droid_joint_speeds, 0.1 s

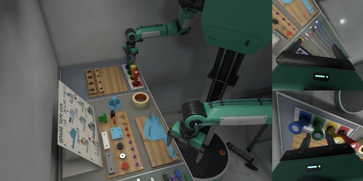R joints -45 15 55 107 42 -87 -32, 72 -632 114, -1 -1 -100, 18 98 -1, 52. L joints 72 15 -87 73 74 -83 59, 651 32 253, 0 0 -100, 0 100 0, 110. Torso joints 931. Base. Camera 1105 118 929, -62 -42 -66, -57 82 1

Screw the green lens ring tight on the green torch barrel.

[-0.32, 0.21, -0.21, -0.01, 0.28, 0.34, -1.56, 0.53, -0.01, 0.00, 0.00, -0.01, -0.01, 0.01, -0.01, 0.00, 0.009, 0.000, 0.000, 0.00]
